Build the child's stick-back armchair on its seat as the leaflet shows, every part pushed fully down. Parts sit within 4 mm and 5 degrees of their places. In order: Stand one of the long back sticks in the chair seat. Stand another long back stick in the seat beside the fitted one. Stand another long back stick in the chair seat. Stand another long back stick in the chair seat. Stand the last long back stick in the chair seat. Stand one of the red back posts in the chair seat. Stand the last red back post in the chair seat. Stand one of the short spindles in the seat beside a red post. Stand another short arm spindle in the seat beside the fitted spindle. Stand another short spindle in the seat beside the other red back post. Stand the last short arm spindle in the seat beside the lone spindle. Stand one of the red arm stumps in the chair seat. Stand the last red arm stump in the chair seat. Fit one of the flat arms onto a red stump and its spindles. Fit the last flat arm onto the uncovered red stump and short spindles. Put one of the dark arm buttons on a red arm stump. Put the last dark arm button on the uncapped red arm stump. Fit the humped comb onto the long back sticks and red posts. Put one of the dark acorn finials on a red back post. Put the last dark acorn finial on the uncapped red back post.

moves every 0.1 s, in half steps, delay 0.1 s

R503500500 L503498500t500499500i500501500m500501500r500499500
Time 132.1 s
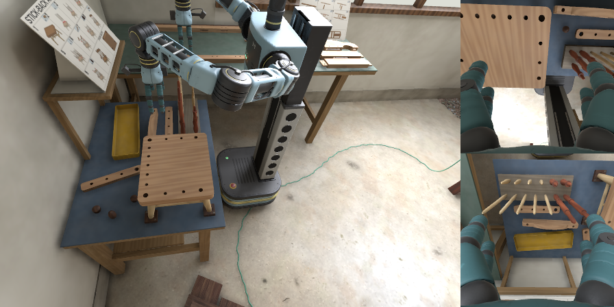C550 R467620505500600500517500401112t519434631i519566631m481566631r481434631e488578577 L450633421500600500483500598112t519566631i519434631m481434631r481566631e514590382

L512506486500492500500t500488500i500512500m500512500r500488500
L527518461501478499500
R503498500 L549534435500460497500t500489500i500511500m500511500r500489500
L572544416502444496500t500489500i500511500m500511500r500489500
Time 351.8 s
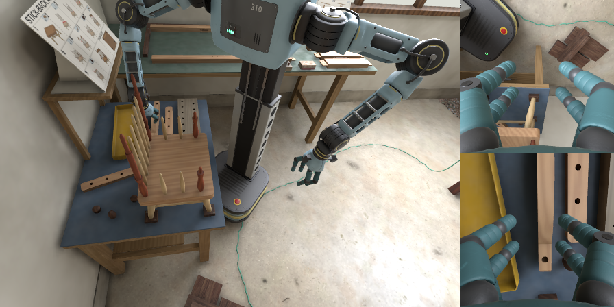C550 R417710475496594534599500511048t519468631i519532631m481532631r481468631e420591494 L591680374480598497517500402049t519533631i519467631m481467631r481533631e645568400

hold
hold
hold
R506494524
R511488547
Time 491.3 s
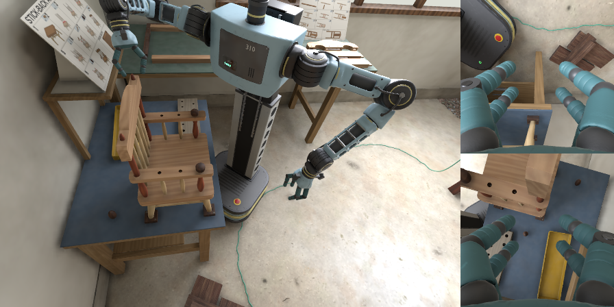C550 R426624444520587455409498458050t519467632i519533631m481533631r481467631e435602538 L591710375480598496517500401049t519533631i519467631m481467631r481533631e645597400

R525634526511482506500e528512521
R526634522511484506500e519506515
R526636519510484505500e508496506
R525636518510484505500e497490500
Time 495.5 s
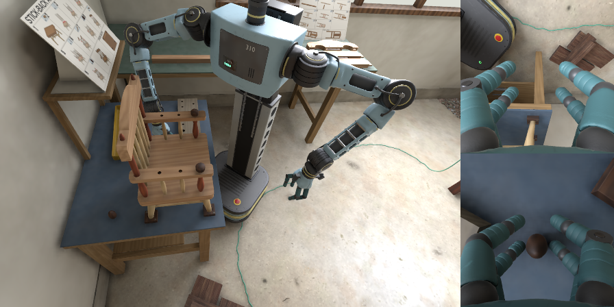C550 R441733450521594473423499436027t519479632i519522631m481523631r481477631e419616502 L591710374480598497517500402049t519533631i519467631m481467631r481533631e645598400

Rt500506500i500494500m500495500r500504500
Rt500506500i500494500m500500499r500499500
Rt500506500i500494500m500500499r500499500
Rt500506500i500494500
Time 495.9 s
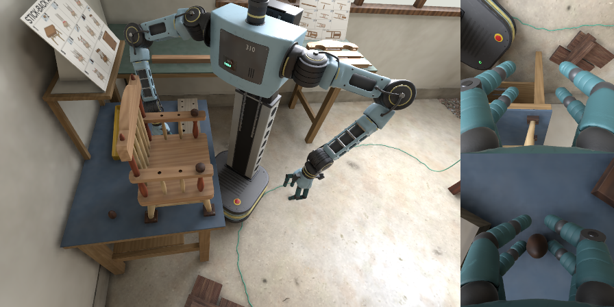C550 R441733450521594473423499436013t519487632i519515631m481521632r481479631e419616502 L591710374480598497517500402049t519533631i519467631m481467631r481533631e645598400

Rt500506500i500494500
Rt500505500i500494500m500500501
Ri500494500
Rt500504498i500495498m500495499r500506499
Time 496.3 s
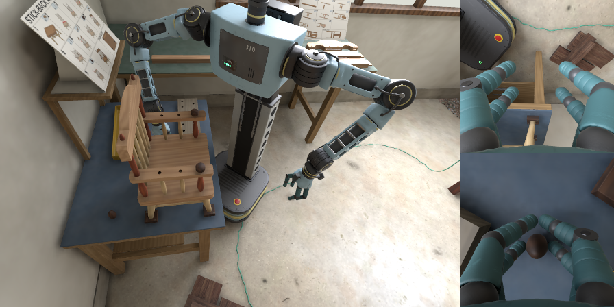C550 R441733450521594473423499436000t519494632i519509632m481521631r481478631e419616502 L591710374480598497517500402049t519533631i519467631m481467631r481533631e645598400

Rt500512494i500484491m500482494r500519494
Rt500507497i500492496m500491498r500510498
Rt500504499i500495498m500495499r500506499
Ri500496498
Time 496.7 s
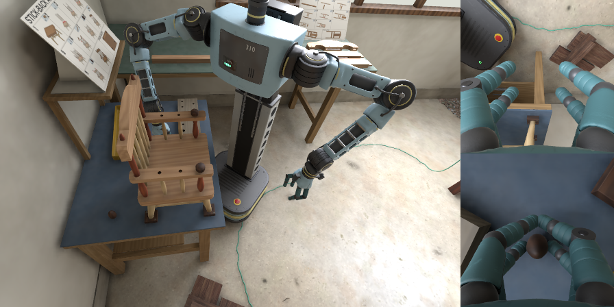C550 R441733450521594473423499436000t519496631i519507631m481520631r481480631e419616502 L591710374480598497517500402049t519533631i519467631m481467631r481533631e645598400

Rt500503498
Rm500494498
hold
hold
R499474501
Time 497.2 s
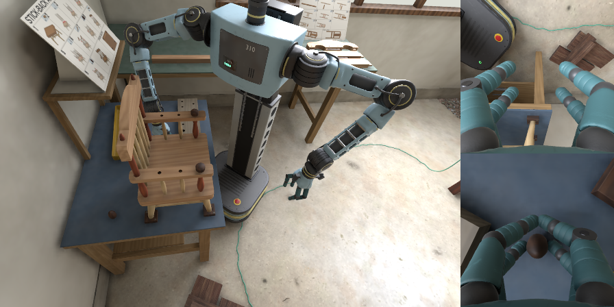C550 R441733450521594473423499436000t519495631i519508631m481520631r481480631e419616502 L591710374480598497517500402049t519533631i519467631m481467631r481533631e645598400

R499446501t500503499i500496498r500506498
R496412504
R493392510t500502499
R485376514500502500500
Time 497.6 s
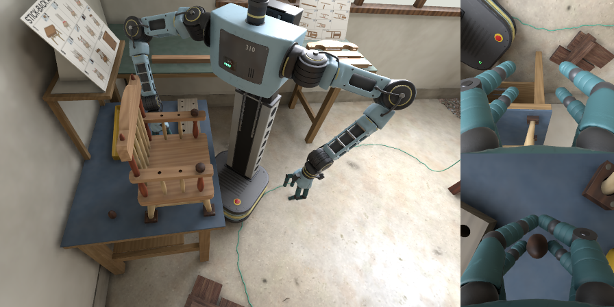C550 R440724450521594473423499437000t519495631i519508631m481520631r481480631e419611507 L591710374480598497517500402049t519533631i519467631m481467631r481533631e645598400

R480368516501504499500
R475364520500510497500
R472362520500514497500
R471362522499516499500
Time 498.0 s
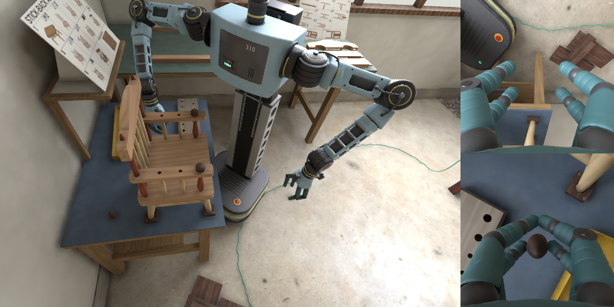C550 R436703453520594473420499439000t519495631i519508631m481520631r481480631e423600522 L591710375480598497517500402049t519533631i519467631m481467631r481533631e645598400

R470362520500518500500
R468362519500518500500
R468360516500518497500e567476566
R469360510500518497500e560486553
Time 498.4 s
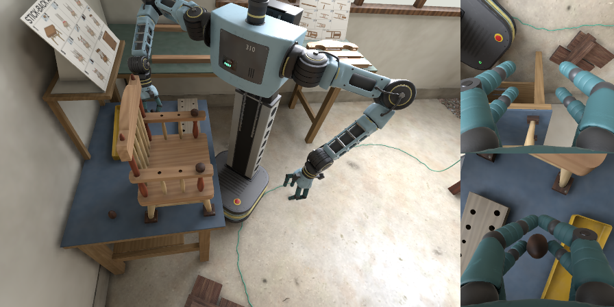C550 R431680456517594470415499448000t519495631i519508631m481520631r481480631e433592536 L591710375480598497517500402049t519533631i519467631m481467631r481533631e645598400

R470360506500518497500e552494544
R473360500501520499500i500497498e537500528
R473360495501520499500
R476360486501520499500
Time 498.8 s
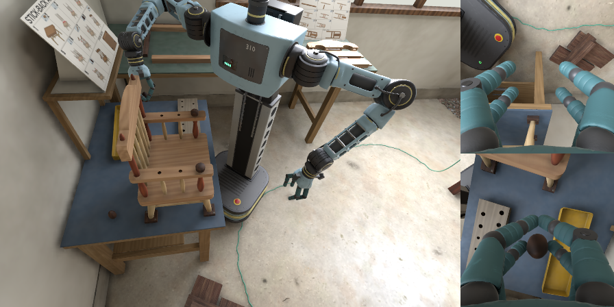C550 R426657457514594469409499458000t519495631i519508631m481520631r481480631e442590544 L591710375480598496517500402049t519533631i519467631m481467631r481533631e645597400

R479360481499518499500
R483362470499518499500
R487364460499518499500
R492368447501520499500
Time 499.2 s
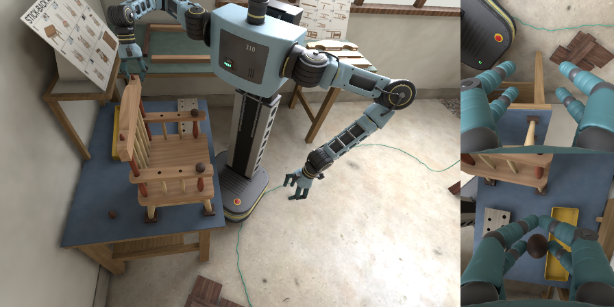C550 R422635454510594467405499468000t519495631i519508630m481520631r481480631e442590544 L591710375480598496517500402049t519533631i519467631m481467631r481533631e645598400

R497372435501520499500
R503380421500520500500
R509388410499518499500
R516400397499518499500
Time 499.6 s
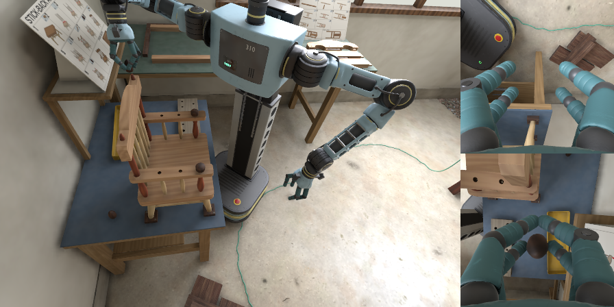C550 R422614443507594467402500478000t519495631i519508630m481520631r481480631e431590534 L591710375480598496517500402049t519533631i519467631m481467631r481533631e645598400

R522410389499520499500e429482359
R527424379500520500500e440476351
R530434374499520501500e457468351
R533446368499520501500e473464350
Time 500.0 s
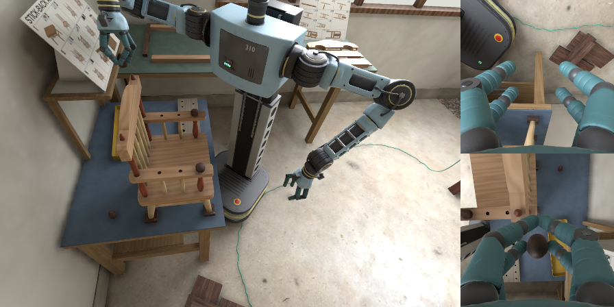C550 R424600425504594467401501489000t519495631i519508630m481520631r481480631e418588512 L590710374480598496517500402049t519533631i519467631m481467631r481533631e645598400

R536456365499520501500
R537468364499520501500
R539476363499520501500
R537486361497520503500
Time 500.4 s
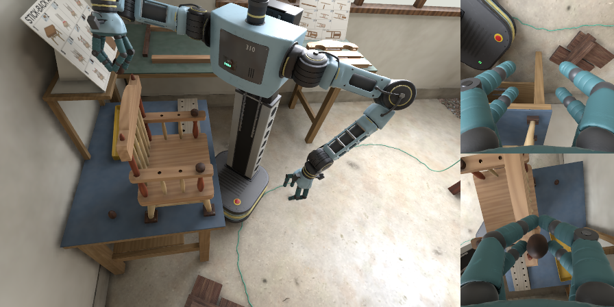C550 R430593403500594467400500500000t519495631i519508630m481520631r481480631e415582488 L591710374480598497517500402049t519533631i519467631m481467631r481533631e645598400

R537492361496518501500
R537498361
R537504361
R535510361
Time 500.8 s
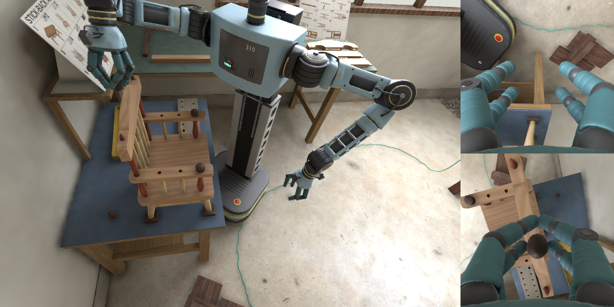C550 R435592380497594467400500509000t519495631i519508630m481520631r481480631e420578466 L591710374480598497517500402049t519533631i519467631m481467631r481533631e645597400

R533514362497502503500
R530518368
R528524381
R520534416
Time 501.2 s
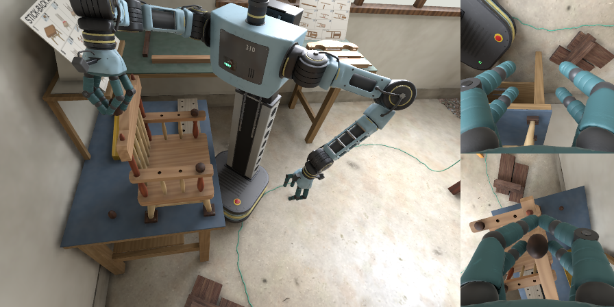C550 R440594358497594467400500510000t519495631i519508630m481520631r481480631e431575447 L591710374480598497517500402049t519533631i519467631m481467631r481533631e645597400

R512542454
R502534485497500500500
hold
hold
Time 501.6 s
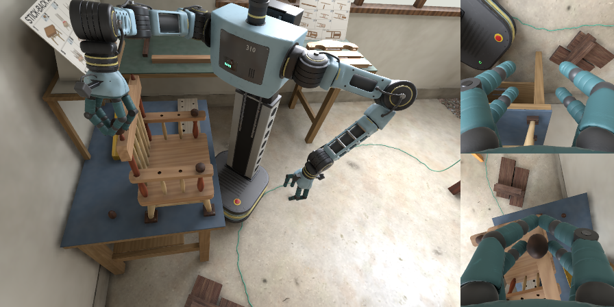C550 R442600349496594467401500510000t519495631i519508630m481520631r481480631e439576439 L591710374480598497517500402049t519533631i519467631m481467631r481533631e645597401

hold
R503500503
hold
hold
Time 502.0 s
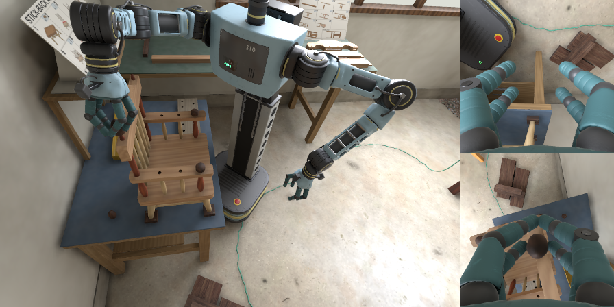C550 R443600349497594466400500510000t519495631i519508630m481520631r481480631e438576439 L591710374479598497517500402049t519533631i519467631m481467631r481533631e645597400

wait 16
R500500503
R500504503
R501510504
R501512504
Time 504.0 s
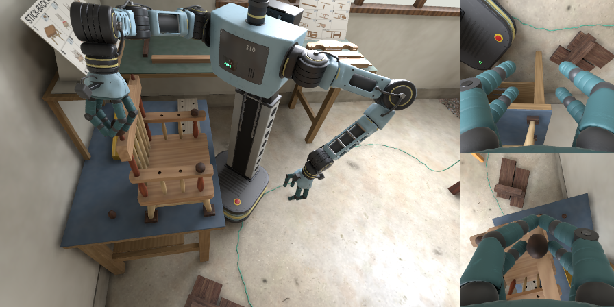C550 R443601349497594466400500510000t519495631i519508630m481520631r481480631e438576439 L591710374480598497517500402049t519533631i519467631m481467631r481533631e645597400

R501512504
R500508506
R500508506
R498506504
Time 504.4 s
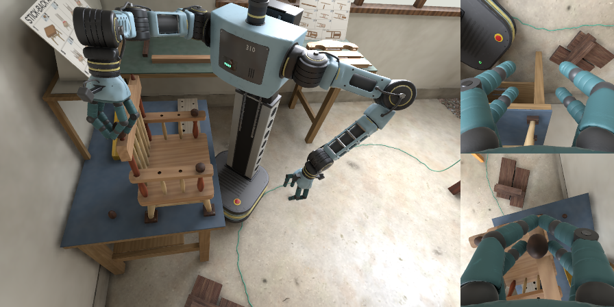C550 R443603349497594466400500510000t519495631i519508630m481520631r481480631e437577440 L591710374480598497517500402049t519533631i519467631m481467631r481533631e645597400

R500508503
R500508503
R500508503
R498510504
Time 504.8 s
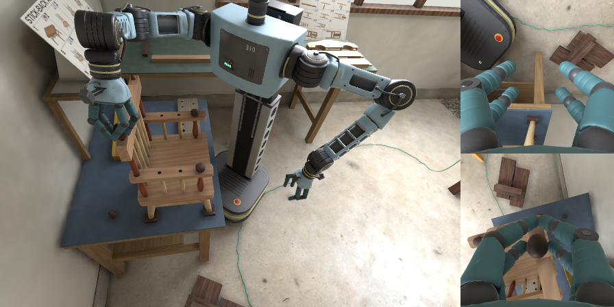C550 R443604349497594466400500510000t519495631i519508630m481520631r481480631e437578440 L591710374480598497517500402049t519533631i519467631m481467631r481533631e645597400

R498512504
R498514504
R500514503
R500510503
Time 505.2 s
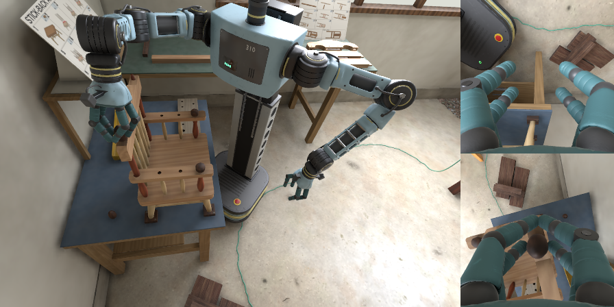C550 R443606349497594466400500510000t519495631i519508630m481520631r481480631e436579440 L591710374480598497517500402049t519533631i519467631m481467631r481533631e645597400

hold
hold
hold
hold
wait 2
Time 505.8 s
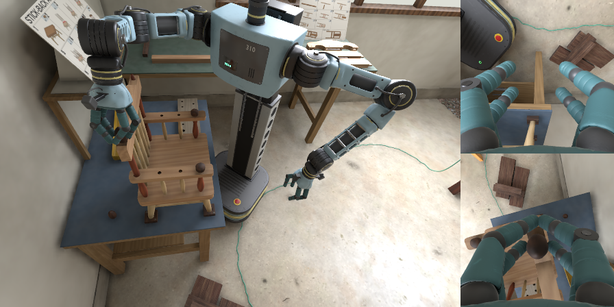C550 R443607349497594466400500510000t519495630i519508630m481520631r481480631e436580440 L591710374479598497517500402049t519533631i519467631m481467631r481533631e645597400

hold
hold
Rt500501499
hold
hold
Rt500502499
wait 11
Rt500500499i500499500m500496499r500504499
Rt500489501i500509501m500502499r500498499
Rt500480501i500522501m500510500r500490500
Rt500475501i500526501m500512500r500488500
Rt500481500i500519500m500511500r500489500
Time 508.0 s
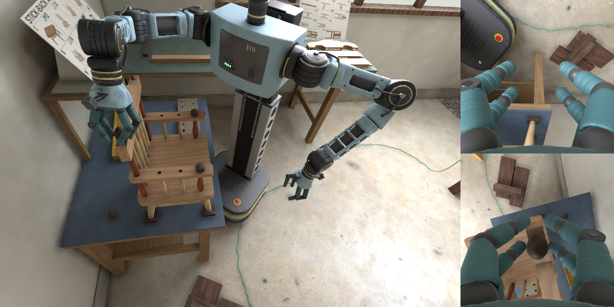C550 R443607349497594466400500510024t519481631i519520632m481525631r481475631e436580440 L591710374480598497517500402049t519533631i519467631m481467631r481533631e645597400

Rm500506500r500494500
Ri500503499
hold
R500488506
